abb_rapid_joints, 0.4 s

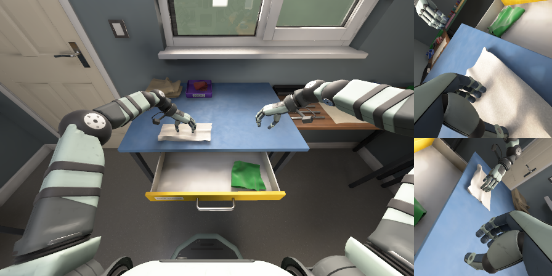R joints 136 39 25 80 9 -53 -88, 560 -246 920, 1 5 -100, 34 94 5, 28, tips 13 19 105, 18 60 105, 3 59 106, -11 60 102. L joints 109 15 35 53 2 -61 -93, 615 108 833, 1 0 -100, 1 100 0, 62, tips 12 -2 105, 18 -76 105, 4 -77 105, -11 -77 102. Torso joints 596. Base. Head 0 49. Camera 132 -1 1327, 66 0 -75, 0 -100 0
T_ROB_R: MoveAbsJ [135.7,38.6,25.5,80.1,9.3,-53.2,-87.8], vmax, fine, tool0;
T_ROB_R: g_MoveTo 28.0;
T_ROB_R: Set_thumb [12.8,19.0,104.8];
T_ROB_R: Set_index [17.9,59.9,105.2];
T_ROB_R: Set_middle [3.5,59.4,105.6];
T_ROB_R: Set_ring [-10.6,60.1,102.0];
T_ROB_L: MoveAbsJ [109.5,15.0,35.4,52.8,1.8,-61.1,-92.7], vmax, fine, tool0;
T_ROB_L: g_MoveTo 62.1;
T_ROB_L: Set_thumb [12.2,-1.9,104.7];
T_ROB_L: Set_index [17.8,-76.4,105.4];
T_ROB_L: Set_middle [3.8,-76.9,104.8];
T_ROB_L: Set_ring [-10.8,-77.3,102.2];
Set_torso [596.4];
Set_base [0.0,0.0,0.0];
Set_head [0.0,48.7];

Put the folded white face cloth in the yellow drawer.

T_ROB_R: MoveAbsJ [135.5,38.5,25.5,79.8,9.2,-53.3,-87.8], vmax, fine, tool0;
T_ROB_R: Set_thumb [12.6,18.6,104.8];
T_ROB_R: Set_index [17.9,59.7,105.4];
T_ROB_R: Set_middle [3.5,59.6,105.6];
T_ROB_R: Set_ring [-10.7,60.1,102.0];
T_ROB_L: MoveAbsJ [109.0,14.8,35.3,52.3,1.8,-61.2,-92.7], vmax, fine, tool0;
T_ROB_L: g_MoveTo 52.9;
T_ROB_L: Set_thumb [12.6,-5.7,104.6];
T_ROB_L: Set_index [17.7,-71.4,105.4];
T_ROB_L: Set_middle [3.4,-71.7,105.2];
T_ROB_L: Set_ring [-10.8,-72.3,102.2];
